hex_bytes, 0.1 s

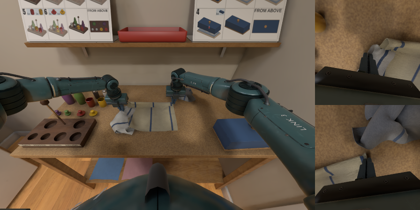R 106 445 538, -1 98 18, 100 1 -1, 2. L -221 450 472, 0 98 18, 100 0 0, 4. Base. Head 0 41. Camera 511, 0 66 75, 100 0 0

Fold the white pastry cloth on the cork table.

800800800800800800FB58017FA8027F6809802FFF800800800800800
